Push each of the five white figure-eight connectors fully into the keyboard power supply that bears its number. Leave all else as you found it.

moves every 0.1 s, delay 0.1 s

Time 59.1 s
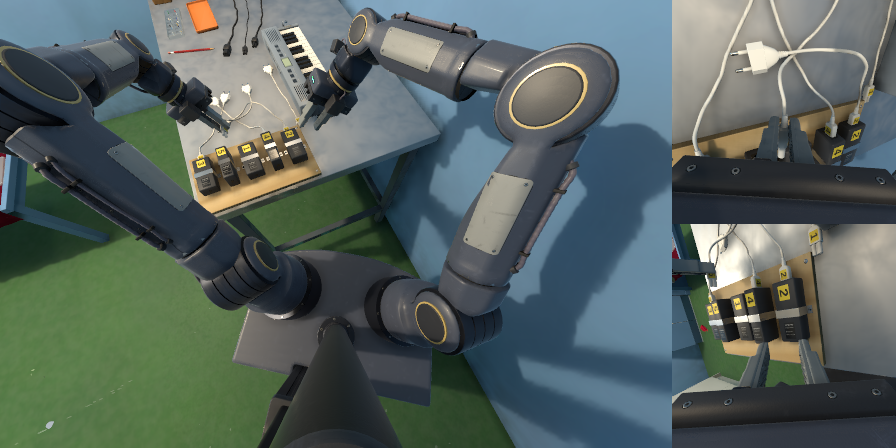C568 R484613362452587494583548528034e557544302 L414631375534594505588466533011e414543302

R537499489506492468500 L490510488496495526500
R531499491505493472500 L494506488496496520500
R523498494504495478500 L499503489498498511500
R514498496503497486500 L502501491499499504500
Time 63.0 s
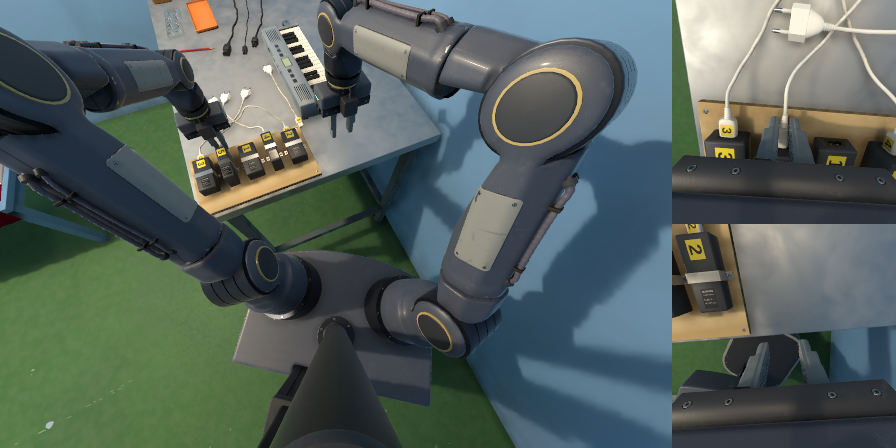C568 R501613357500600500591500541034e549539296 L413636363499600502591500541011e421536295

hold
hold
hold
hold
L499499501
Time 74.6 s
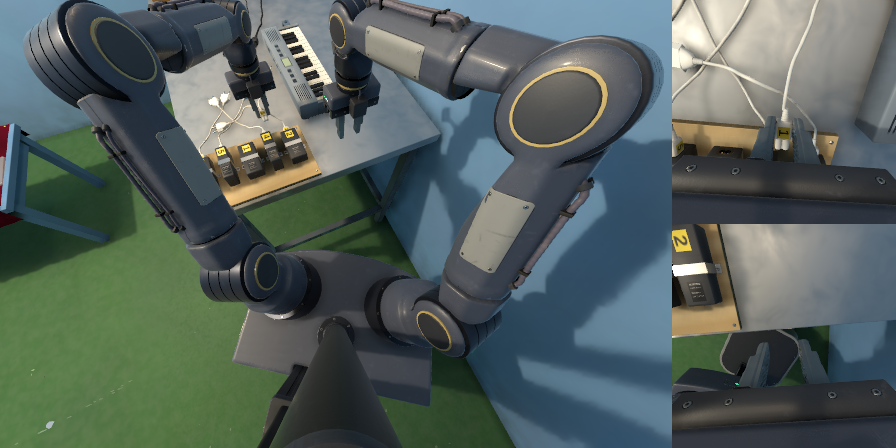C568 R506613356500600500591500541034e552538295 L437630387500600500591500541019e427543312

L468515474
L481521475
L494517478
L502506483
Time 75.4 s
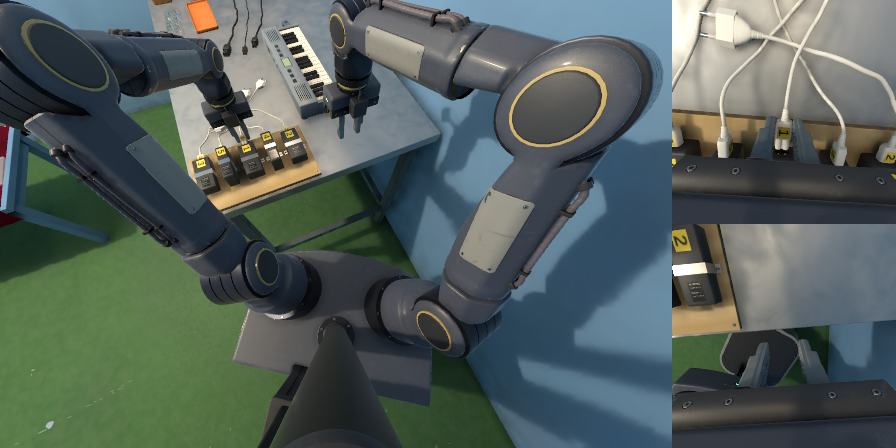C568 R506613357500600500591500541034e552538295 L426637373500600500591500541019e424540305

hold
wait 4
L502499497
L503499495
L504499493
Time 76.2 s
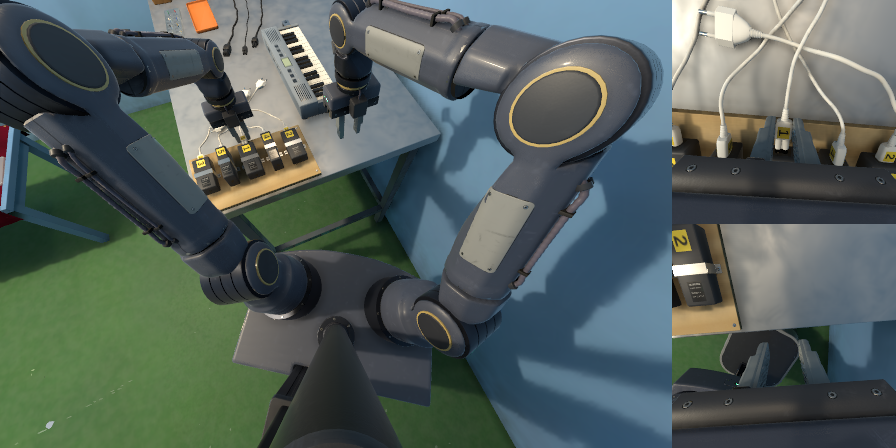C568 R506613357500600500591500541034e552538295 L427637373500600500591500541019e424539304

L504499492
L503499494
L502499496
hold
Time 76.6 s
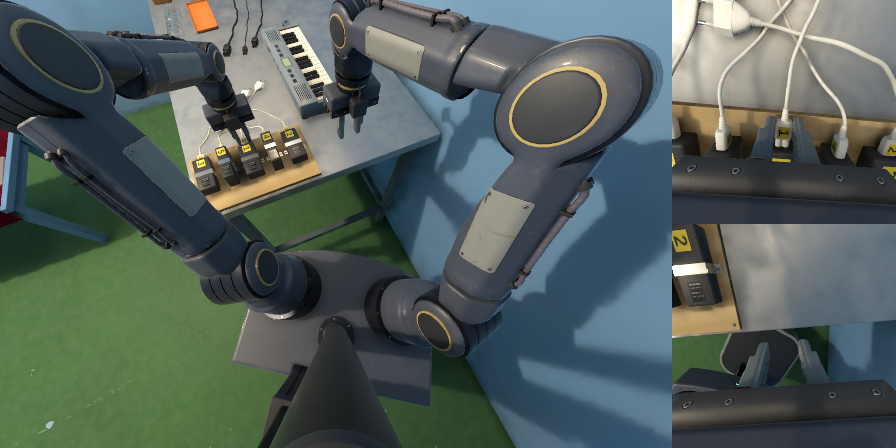C568 R506613357500600500591500541034e552538295 L428637371500600501591500541019e424538303

hold
L502499495
L504499492
L505499490
L505499491
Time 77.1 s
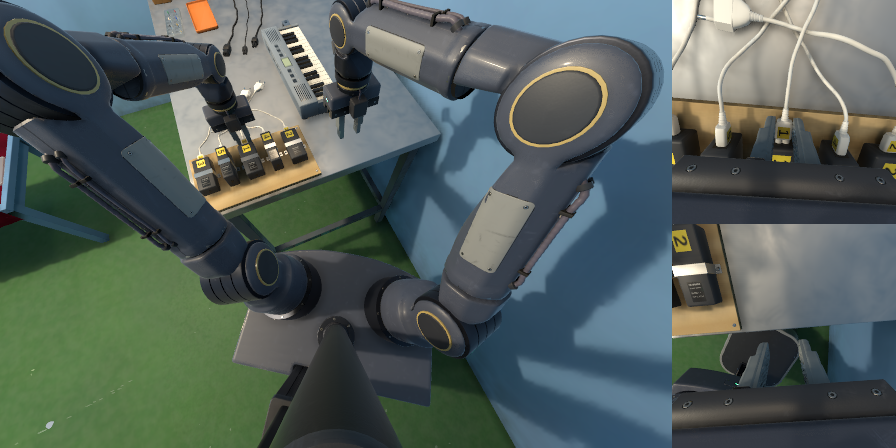C568 R506613356500600500591500541034e552538294 L429637369500600502591500541019e424538301

L505499489
L506499487
hold
hold
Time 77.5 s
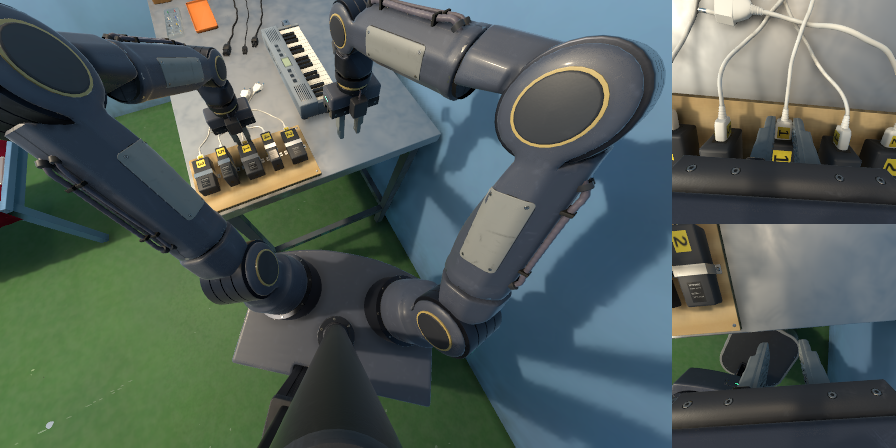C568 R506613356500600500591500541034e552538294 L429637368499600503591500541019e424537299

L502499496
L501499500
L500499501
hold
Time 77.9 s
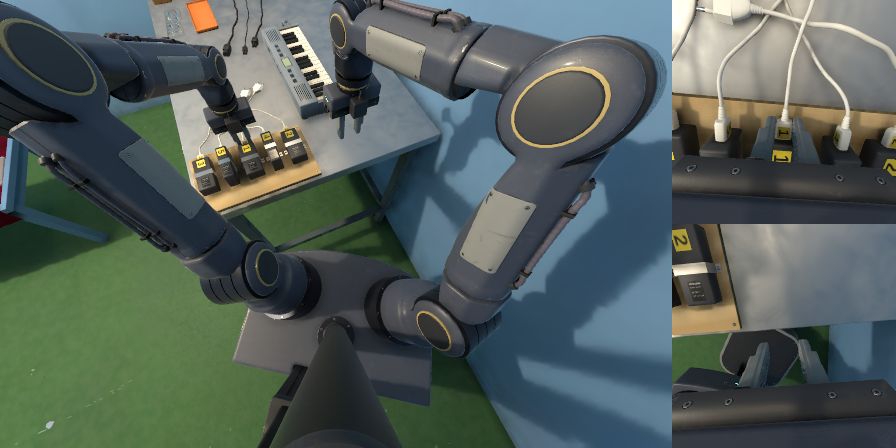C568 R506613356500600500591500541034e552538294 L429637369500600500591500541019e424538301

hold
L500499500500500500513
hold
hold
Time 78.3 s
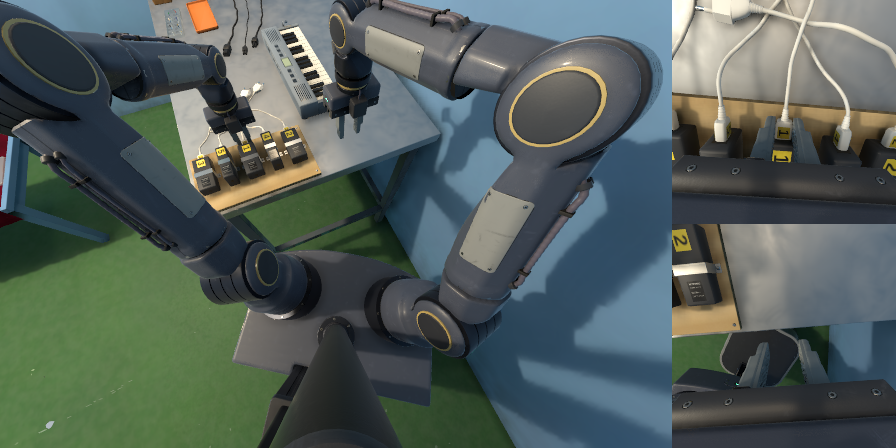C568 R506613357500600500591500541034e551538295 L429637369500600500591500541019e424538302

hold
hold
L501499499
L501494500
L500487500
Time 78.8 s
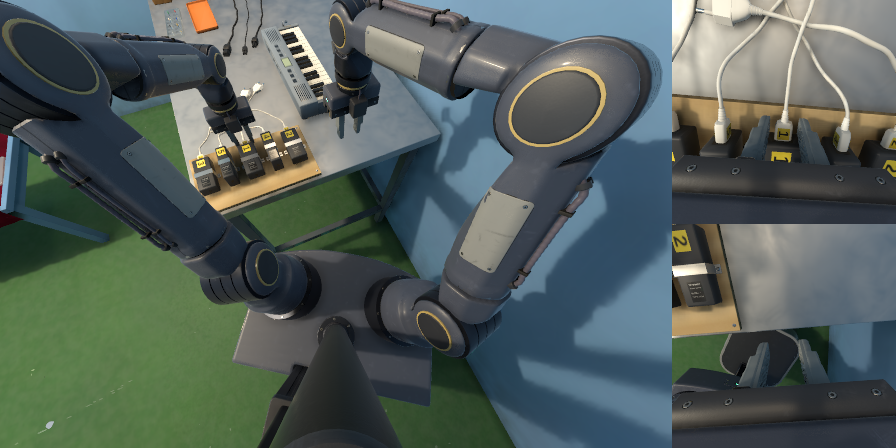C568 R506613357500600500591500541034e552538295 L429637369500600500591500541032e424538302

L500476500
L501466498
L503458496
L504458492
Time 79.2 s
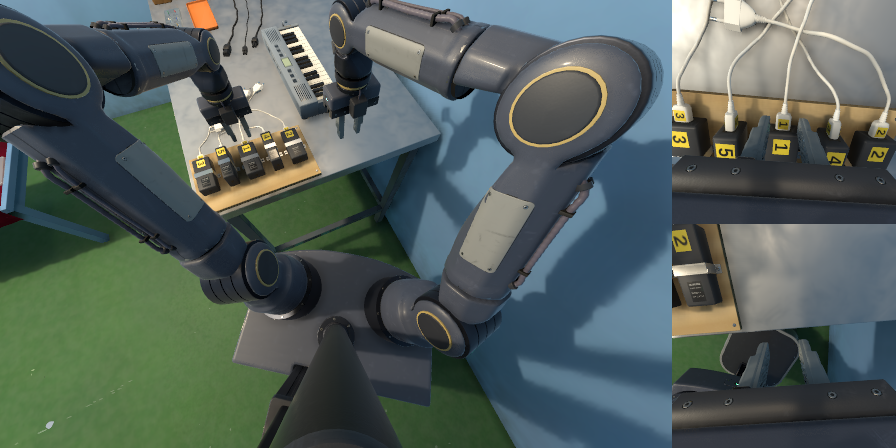C568 R506613357500600500591500541034e552538295 L429626369500600500591500541032e425535296

L504466490
L504475491
L503484494
hold
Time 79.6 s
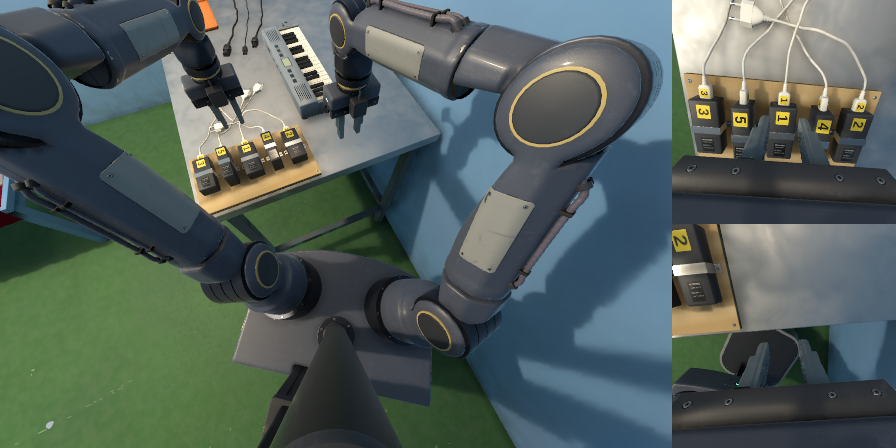C568 R506613357500600500591500541034e551538295 L430613366500600500591500541032e425533290

hold
L501499499
hold
hold
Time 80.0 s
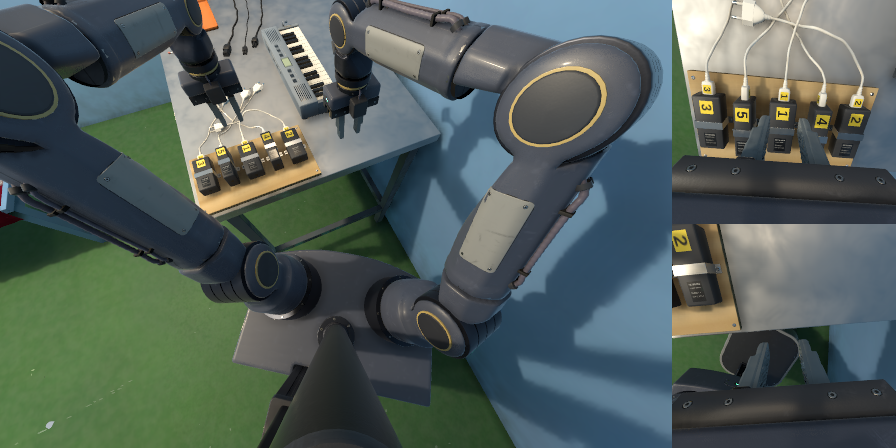C568 R506613357500600500591500541034e551538295 L430612365500600500591500541032e425533290

hold
hold
hold
hold
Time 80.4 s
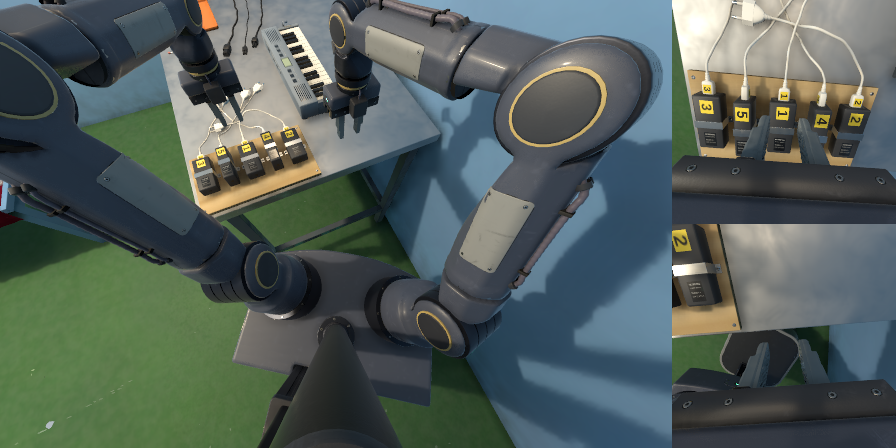C568 R506613357500600500591500541034e551538295 L430612365500600500591500541032e425533290

hold
hold
hold
hold
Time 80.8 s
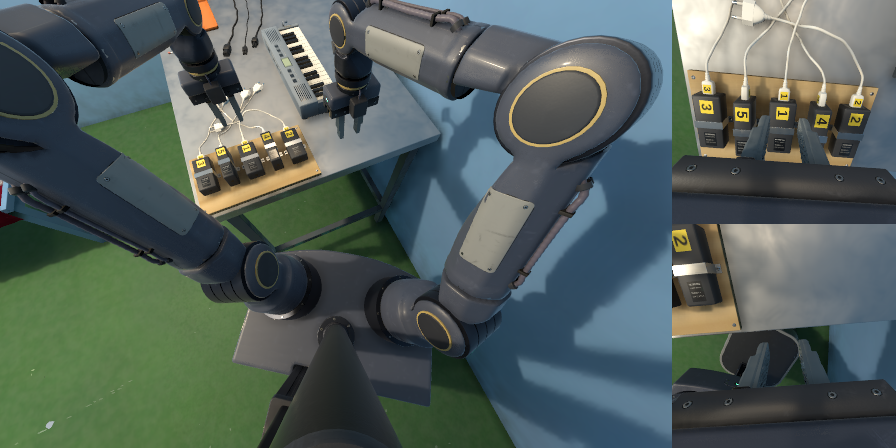C568 R506613357500600500591500541034e551538295 L430612365500600500591500541032e425533290

done
